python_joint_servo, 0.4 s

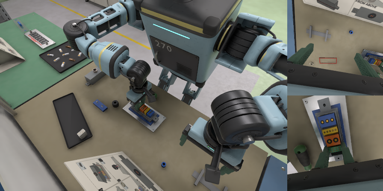R joints 108 13 -100 114 82 -82 12, 351 4 904, 1 0 -100, 100 -1 1, 31. L joints 130 62 -98 110 101 -95 48, 450 326 1066, 0 0 -100, 0 -100 0, 110. Torso joints 448. Base. Camera 656 293 1504, -47 -41 -78, -65 76 -1
right.servo_j([1.890, 0.228, -1.743, 1.986, 1.432, -1.432, 0.210])
right.gripper.move(0.031)
left.servo_j([2.274, 1.085, -1.704, 1.917, 1.767, -1.666, 0.832])
left.gripper.move(0.110)
torso.move(0.448)
base.move(0.000, 0.000, 0.000)

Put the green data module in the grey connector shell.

right.servo_j([1.886, 0.231, -1.742, 1.988, 1.426, -1.425, 0.210])
right.gripper.move(0.046)
